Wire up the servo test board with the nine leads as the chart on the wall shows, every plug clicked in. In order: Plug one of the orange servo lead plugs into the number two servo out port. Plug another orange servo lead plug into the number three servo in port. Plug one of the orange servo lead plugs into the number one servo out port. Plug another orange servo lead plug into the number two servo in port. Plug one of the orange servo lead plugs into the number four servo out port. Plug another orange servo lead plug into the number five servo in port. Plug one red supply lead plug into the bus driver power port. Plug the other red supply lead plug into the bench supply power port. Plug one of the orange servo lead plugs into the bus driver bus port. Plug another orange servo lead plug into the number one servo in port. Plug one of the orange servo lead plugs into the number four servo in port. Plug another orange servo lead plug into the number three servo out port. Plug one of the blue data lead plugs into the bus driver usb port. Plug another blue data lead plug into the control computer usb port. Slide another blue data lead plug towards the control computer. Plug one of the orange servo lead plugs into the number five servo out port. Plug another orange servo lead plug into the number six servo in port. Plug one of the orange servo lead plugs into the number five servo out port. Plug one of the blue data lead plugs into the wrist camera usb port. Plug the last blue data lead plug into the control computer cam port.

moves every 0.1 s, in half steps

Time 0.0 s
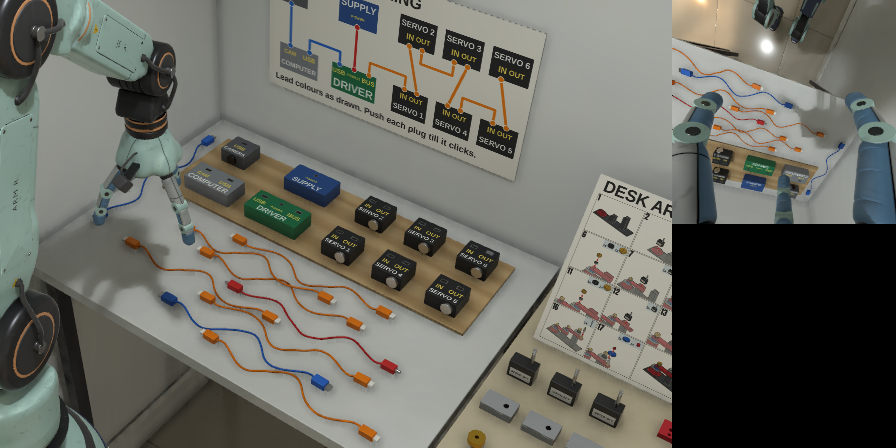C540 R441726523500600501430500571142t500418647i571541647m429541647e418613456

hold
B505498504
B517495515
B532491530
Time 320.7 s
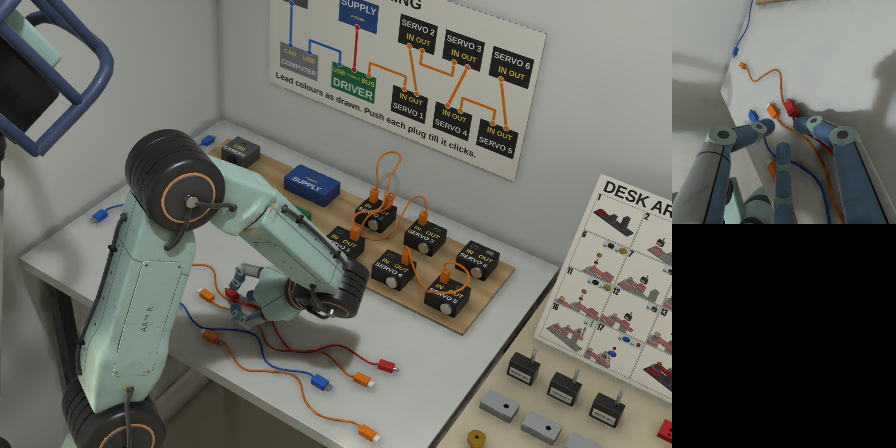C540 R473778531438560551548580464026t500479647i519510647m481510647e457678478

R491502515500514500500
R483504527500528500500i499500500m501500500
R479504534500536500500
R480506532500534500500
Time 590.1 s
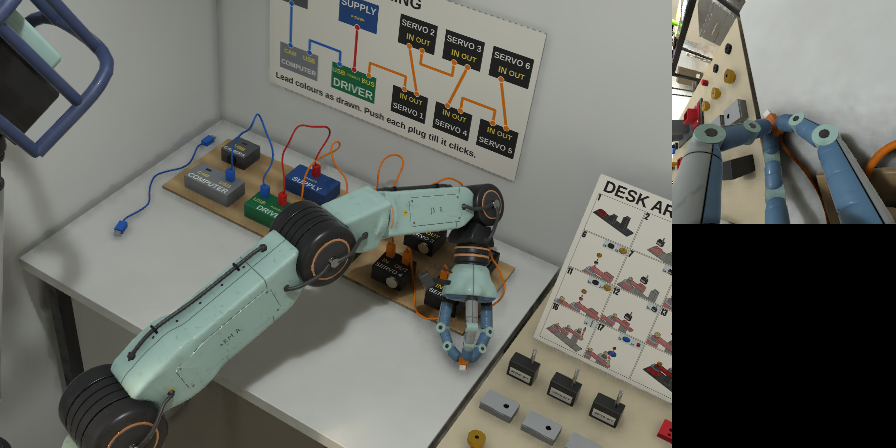C540 R567786510494568427505574568022t500475642i513491645m491487643e501727508

Rt500503501m538498472
hold
hold
hold
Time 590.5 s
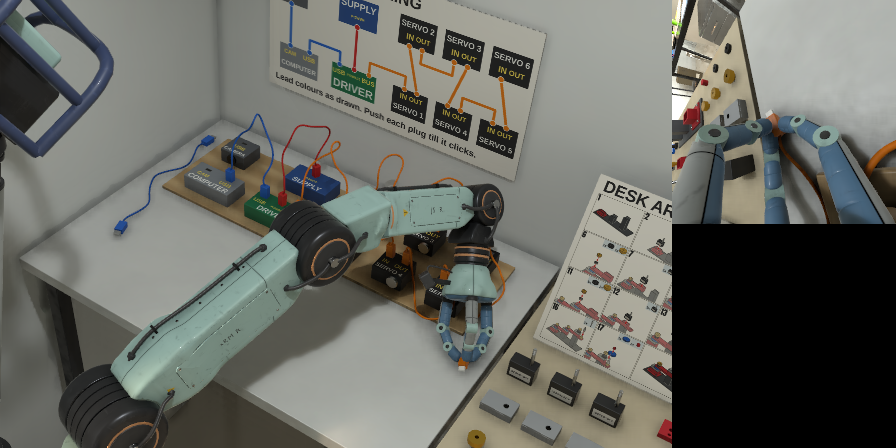C540 R567786510494568427505573568020t500476644i512494646m491487643e501727508

R500494500i462492471
R500482500m538499473
R500474500i463491471
R500468500i464489471m538501474
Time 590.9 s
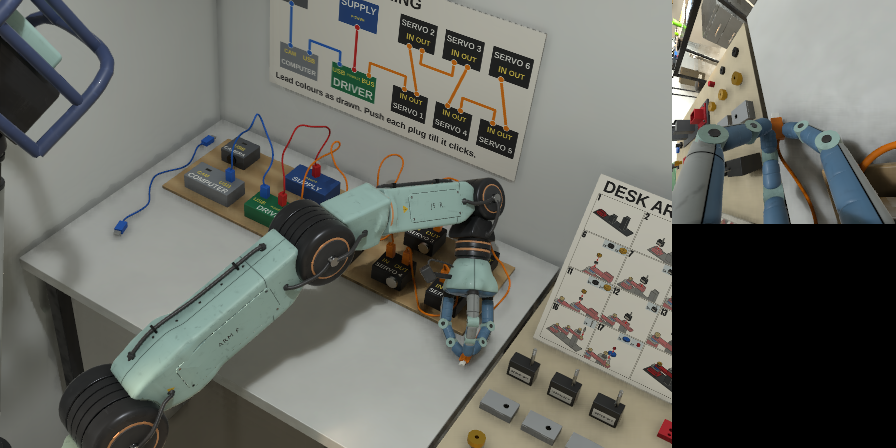C540 R567782510494567426505574567017t500475644i504505646m495483640e500727508

R500464500i470482472m533505480
R500464500i473481472m533503476
R500478500
hold
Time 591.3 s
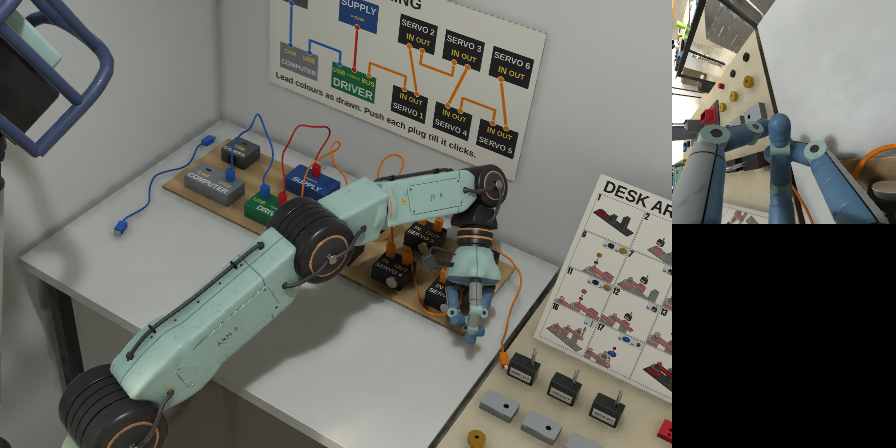C540 R567776510495567426505575567033t500478643i482494627m527481615e500725507

hold
hold
hold
B503495500
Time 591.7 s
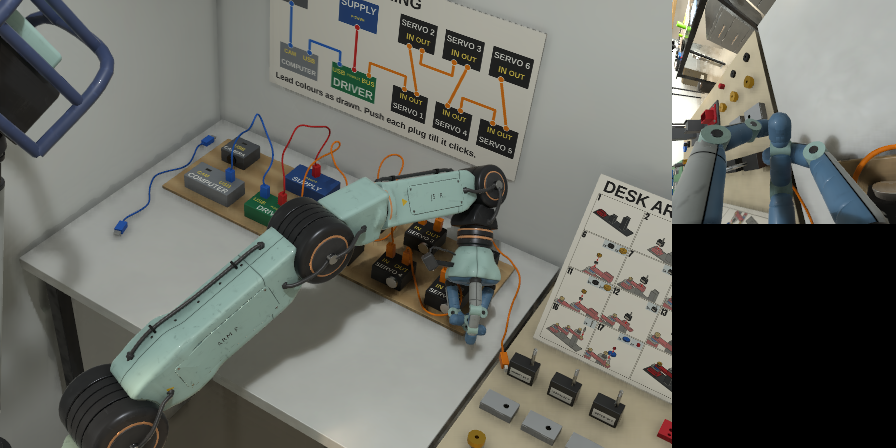C540 R567776510494567426505575566034t500479643i481494626m528480613e500725507

B508487500
B514479500
B518474500
B519472500
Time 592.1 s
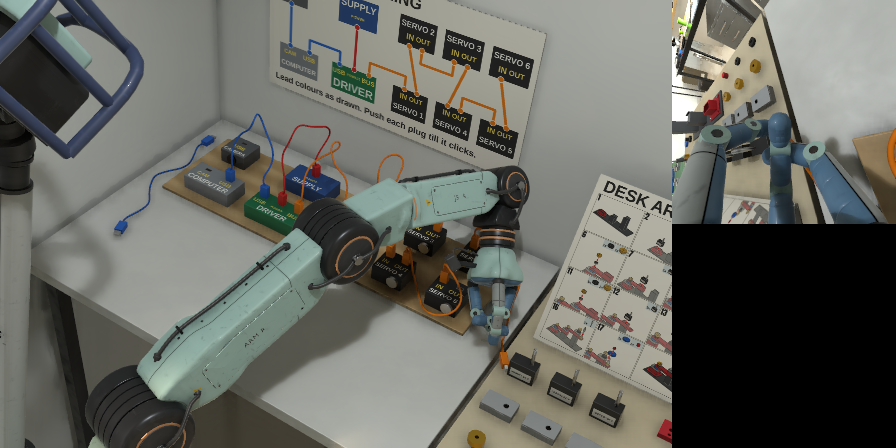C540 R578776510495567426505575566034t500479643i481494626m528480613e509725507

B517474499
B513480499
B507489500
hold
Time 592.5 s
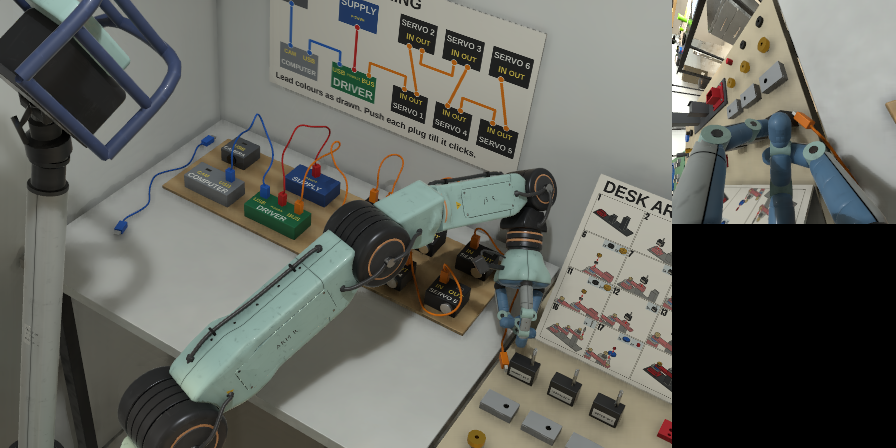C540 R588777509494566426505575566034t500479643i481494626m528480613e520725507

hold
hold
hold
hold
hold
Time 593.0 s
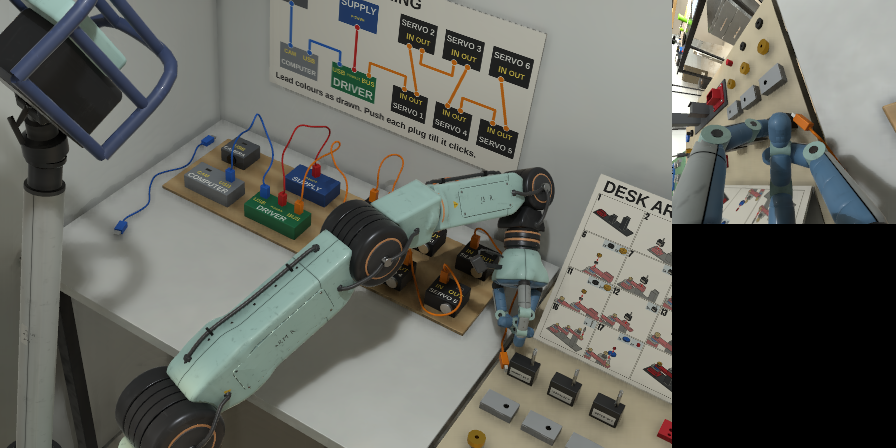C540 R587776509494567426505575566034t500479643i481494626m528480613e520725507

R498494499506486506500t500499503i524511516m471520527
R497488498512472512500i538520520m457527532
R494486499515468514500
R496492500515468514500m474518515
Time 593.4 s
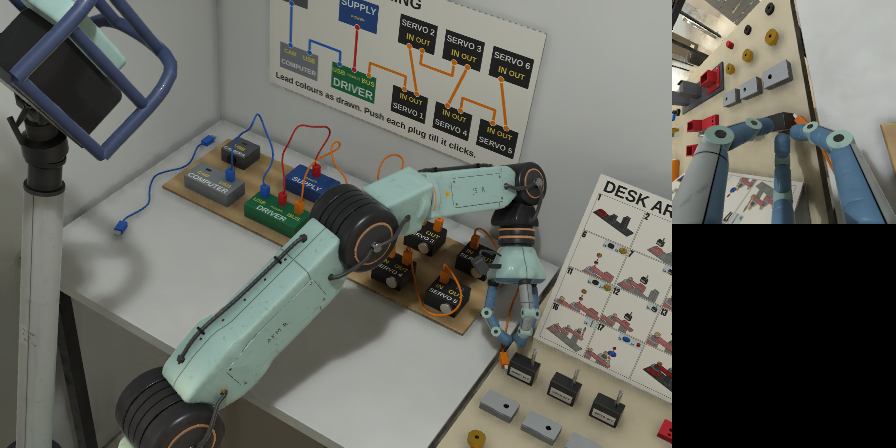C540 R586775509502572431486569571018t500477646i514512645m491503643e515716505

R497494498513468513500i510501502m484511506
R495496497513468513500
R495498497515468514500m494504501
R497498498515468514500t500499500
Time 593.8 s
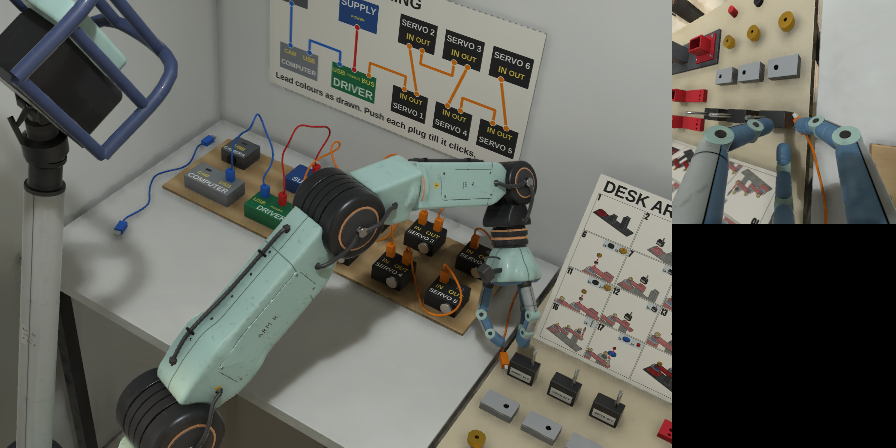C540 R585774509511579440461559571030t500478646i520512646m480511647e509706501

R497498498515468514500
R497498498515468514500
R497498498515468514500
R497500498515468514500
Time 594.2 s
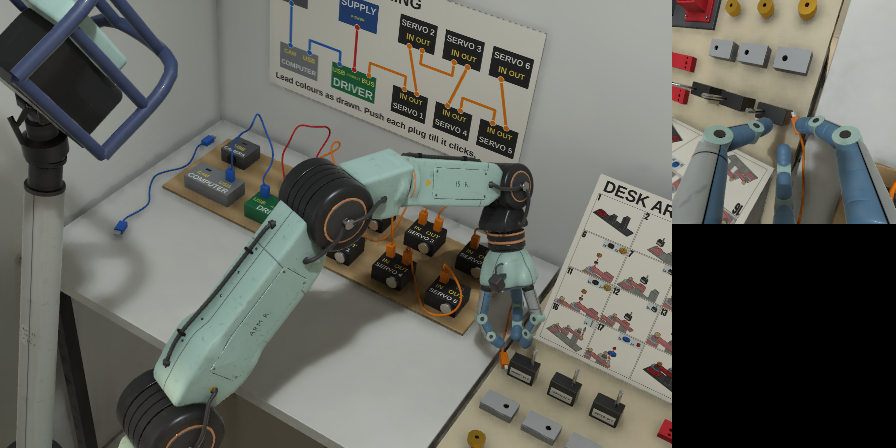C540 R585774509515587452439546565031t500477646i520512646m479512646e505699496

R495500497515470514500
R495500497515468514500
R498500496513468513500
R498500496513468513500
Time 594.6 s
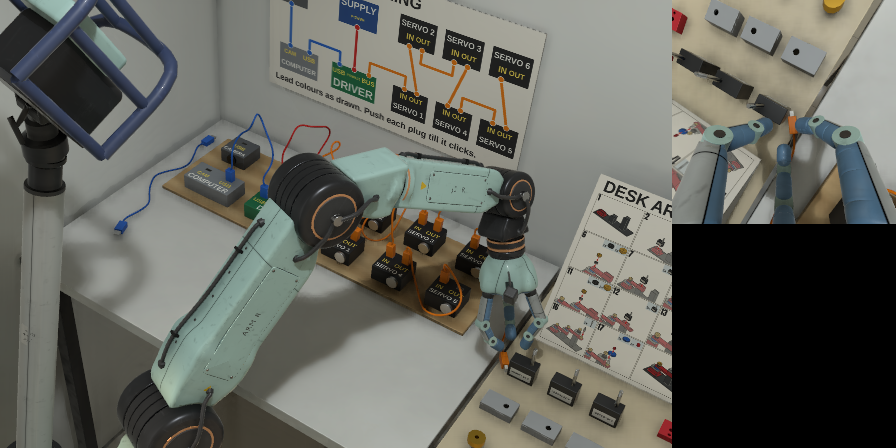C540 R584775508516592465421533552031t500477646i520512646m479512646e501694491

R497500498515468514500
R498500496515468514500
R498500496515468514500
R498500496515470514500
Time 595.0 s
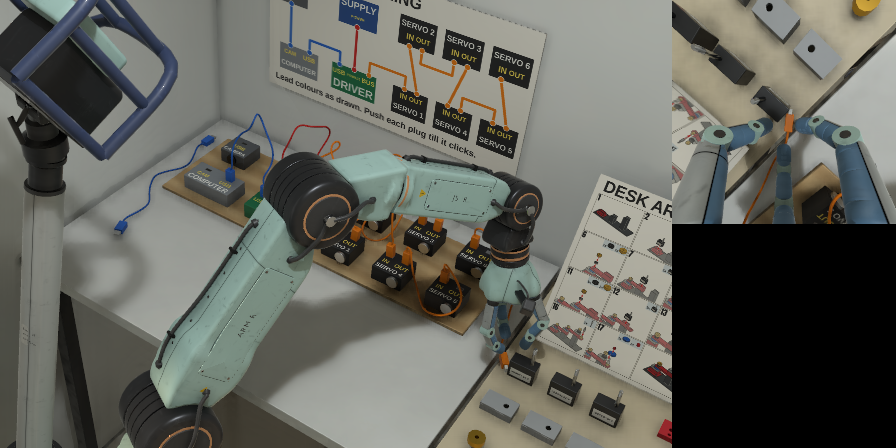C540 R583775508513597479408520534031t500477646i520512646m479512646e499691488

R497500498515468514500
R497502498513468513500
R499502497513468513500
R499502497514468516500
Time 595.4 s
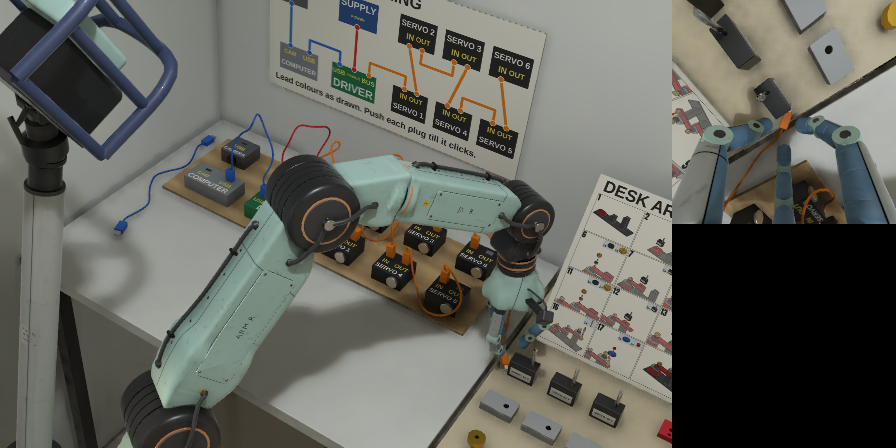C540 R583775508507599492401508511031t500477646i520512646m479512646e500690485

R498502496514468516500
R498502496513470513500
R498500499509482508500
hold
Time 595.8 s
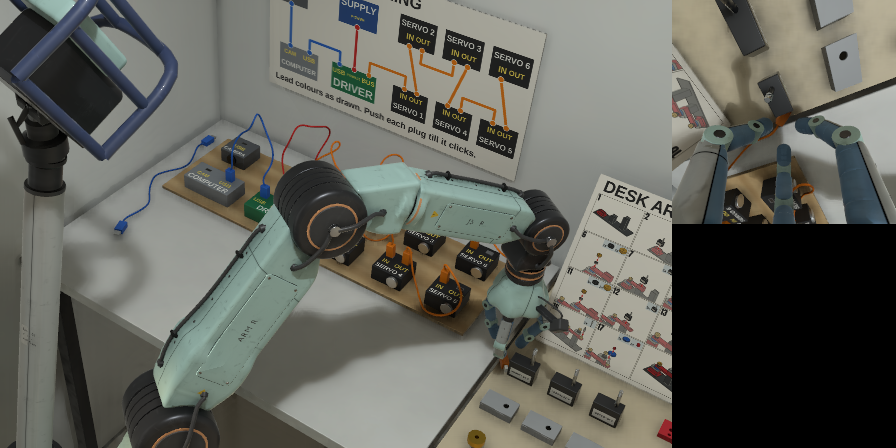C540 R582775508500600500400500495031t500477646i520512646m479512646e502691483

hold
R500500500500500500500
R500502500500496500500
R498512499500486500500
R497518501500480500500
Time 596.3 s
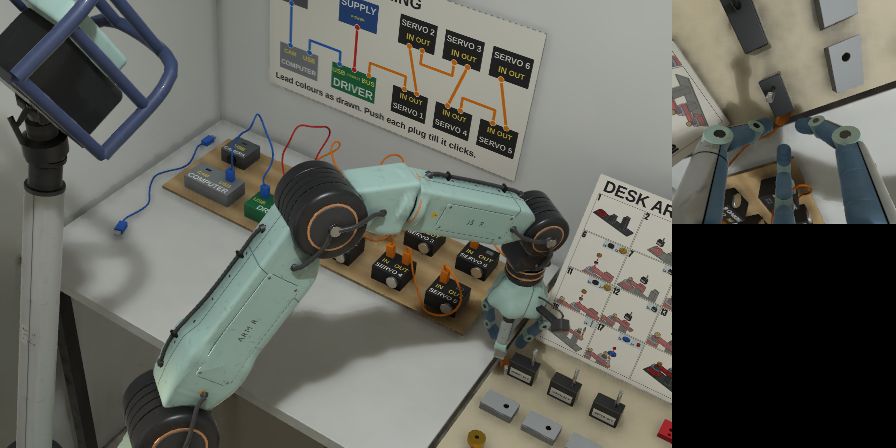C540 R582776508500600500401500490031t500477646i520512646m479512646e503691483

hold
hold
hold
R498516499498502499500
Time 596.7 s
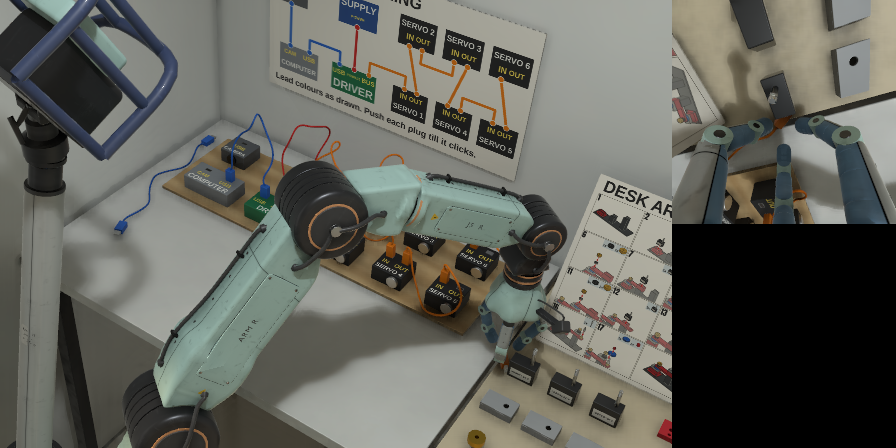C540 R582778508500600500401500485031t500477646i520512646m479512646e503691484

R497530501498504499500
R499532502
R500526500
R500516500
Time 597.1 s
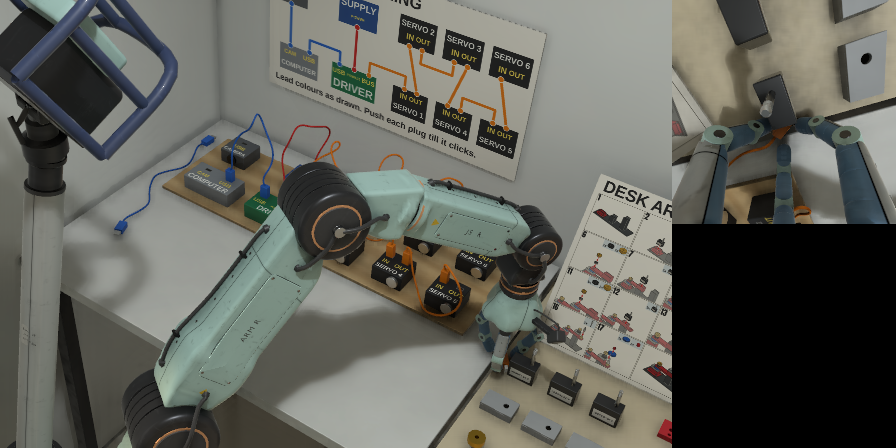C540 R582784508500600499401500486031t500477646i520512646m479512646e504693484

R500510500
hold
hold
Rt500504500i496498500m503498500
hold
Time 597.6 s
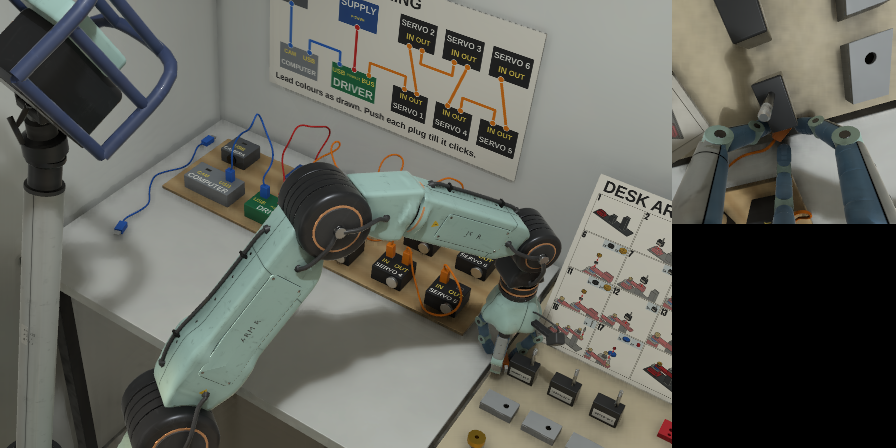C540 R581785508500600500401500486028t500479646i519511646m481511646e504693484

hold
Rt500504500i496498500m503498500
Rm503498501
Rt500504500i496498500
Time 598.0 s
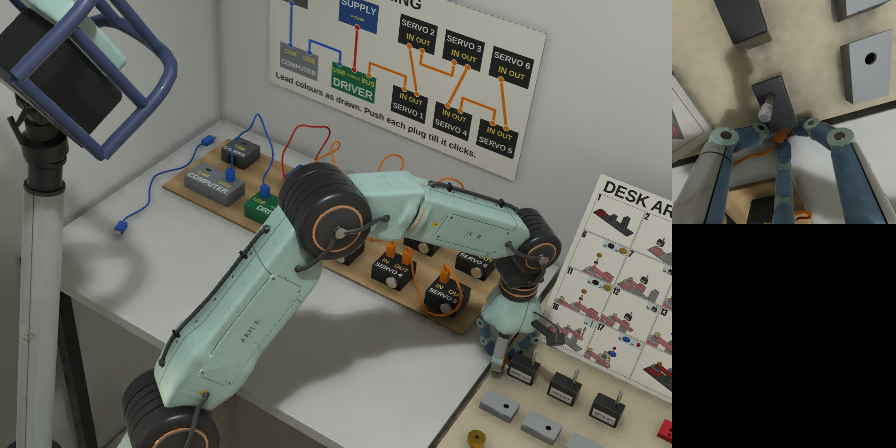C540 R581785508500600499401500486020t500483646i515509646m484509646e504693484

Rt500504500i496498500m504498500
Rt500504500i496497500m504498500
Rt500499500i501500500m504498500
Rt500501499i498498499m502499499
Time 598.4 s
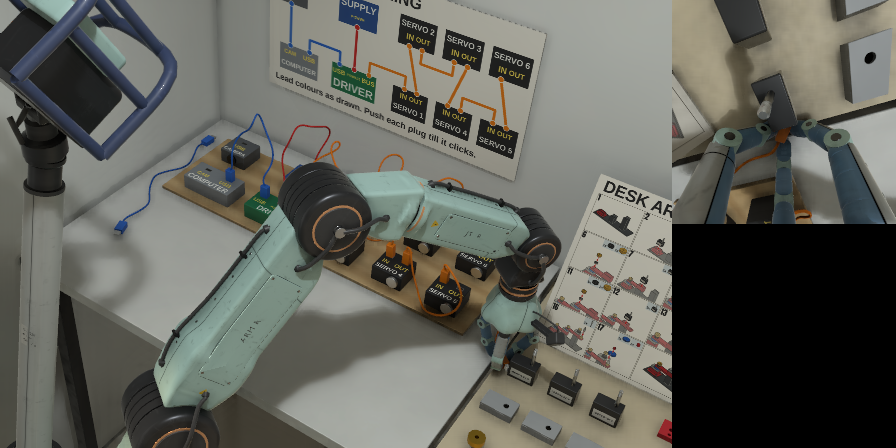C540 R581785508500600500401500486016t500484647i514508647m486508647e504693484

Rt500505498i493495497m507496497
Rt500509497i489493495m510494495
Rt500510496i489493494m511494494
hold
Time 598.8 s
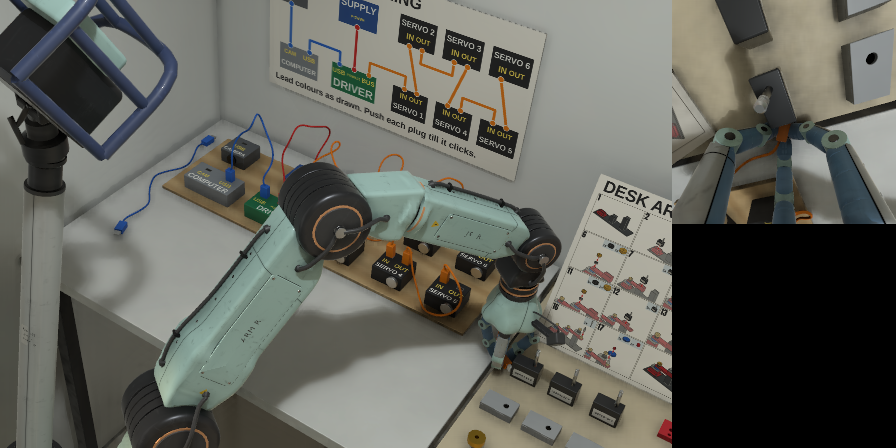C540 R582785508501600500401501486010t500486646i509507645m490507645e504693485

hold
hold
hold
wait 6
R497500501
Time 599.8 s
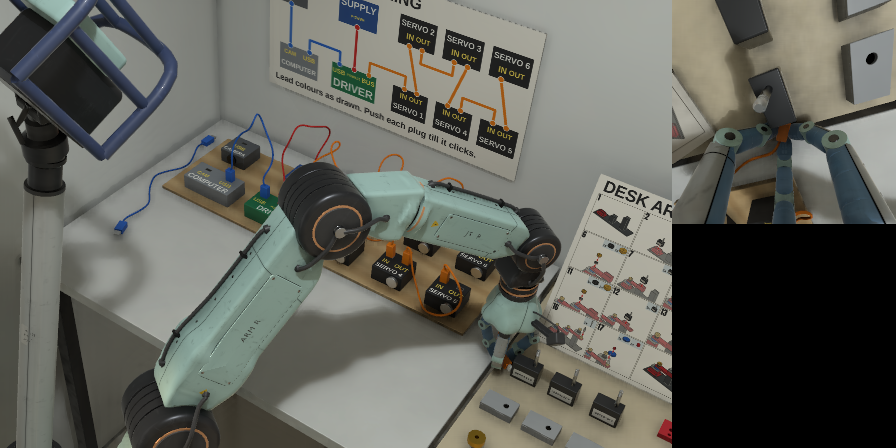C540 R582785508501600499401501486010t500486646i509507645m490507645e504693485

R493496503500502500500
R489494507500512500500t500507497i494495496m506496497
R483492508500522500500t500506498i496496498m504497498
R478494510500530500500i496496497
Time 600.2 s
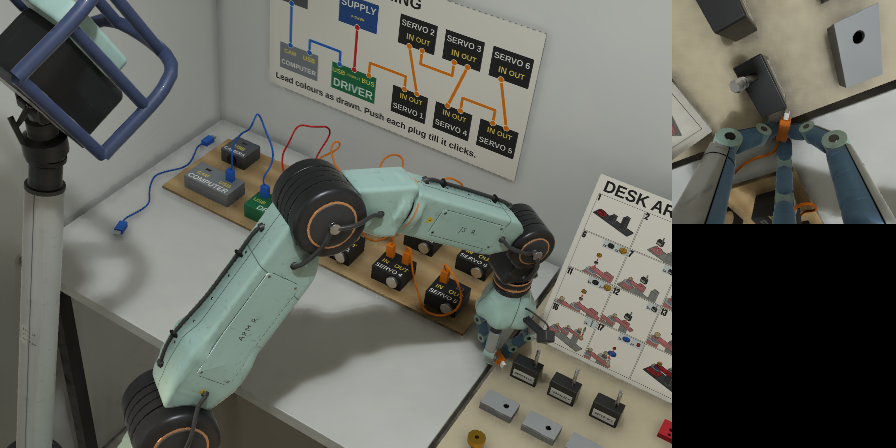C540 R579784510501600500400501498010t500485647i509507645m490507645e502691485

R472496511500536500500
R467500508499538502500t500507497i495495497m505496497
R469502505499536502500
R474504500500532500500t500508496i493494496m507495496
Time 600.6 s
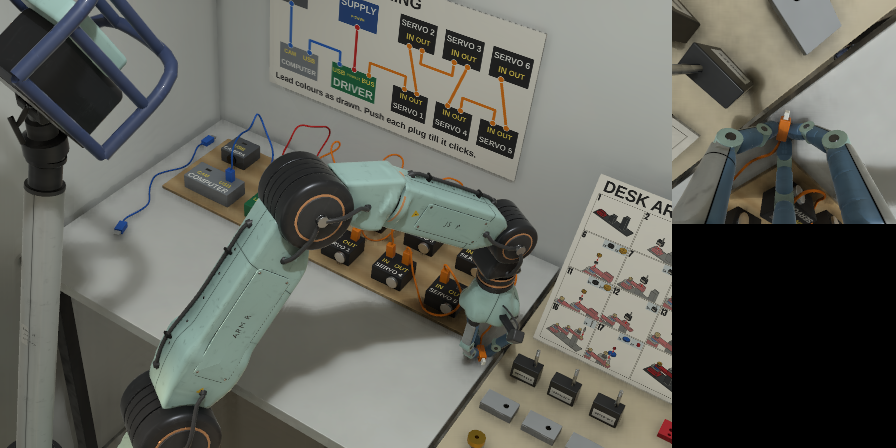C540 R572784511500600499403500525010t500485647i509507645m490507645e498689485

R481506500500526500500t500507497i494495497m506496497
R488504500500518500500i495495497m505496497
R495502501500510500500
R497502501
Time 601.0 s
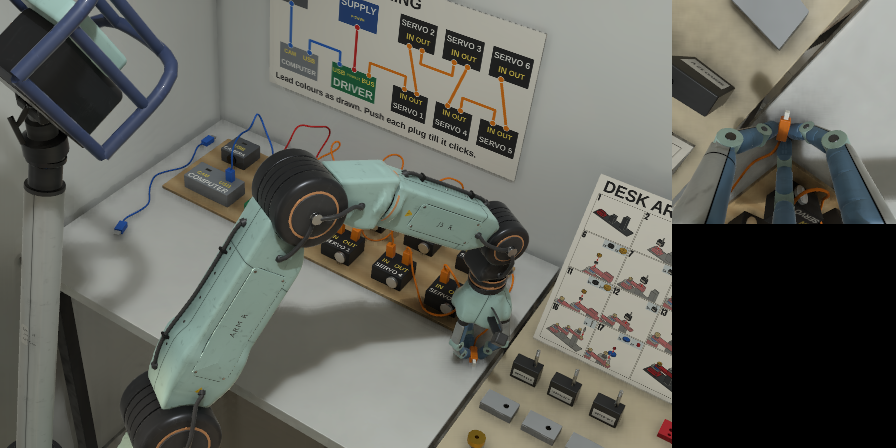C540 R570785512500600499407501537010t500485647i509507645m490507645e496687484

hold
hold
R500500500
R500498500t500505498i497496498m503498498
